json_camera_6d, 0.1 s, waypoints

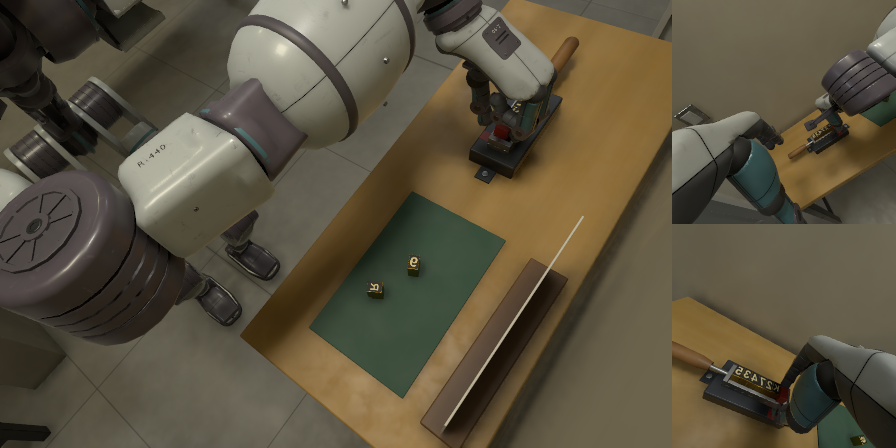R 228 -139 614, 19 46 87, 70 55 -45, 14, tips 21 34 153, 23 82 155, 9 54 93. L 175 -428 565, 18 46 87, -76 -50 41, 119, tips 21 14 152, 30 -128 154, 6 -130 154. Camera 582, -18 -46 -87
{"right": {"position": [0.228, -0.139, 0.614], "rotation": [0.683, -0.697, 0.217, 0.704, 0.550, -0.450], "gripper": 0.014, "thumb": [0.021, 0.034, 0.153], "index": [0.023, 0.082, 0.155], "middle": [0.009, 0.054, 0.093]}, "left": {"position": [0.175, -0.428, 0.565], "rotation": [-0.623, 0.738, -0.259, -0.762, -0.498, 0.414], "gripper": 0.119, "thumb": [0.021, 0.014, 0.152], "index": [0.030, -0.128, 0.154], "middle": [0.006, -0.130, 0.154]}}

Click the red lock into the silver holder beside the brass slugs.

{"right": {"position": [0.228, -0.139, 0.613], "rotation": [0.683, -0.697, 0.217, 0.704, 0.550, -0.450], "gripper": 0.010, "thumb": [0.022, 0.037, 0.152], "index": [0.024, 0.077, 0.154], "middle": [0.009, 0.054, 0.092]}, "left": {"position": [0.175, -0.428, 0.565], "rotation": [-0.623, 0.738, -0.260, -0.762, -0.498, 0.414], "gripper": 0.119, "thumb": [0.021, 0.014, 0.152], "index": [0.030, -0.129, 0.154], "middle": [0.006, -0.130, 0.154]}}
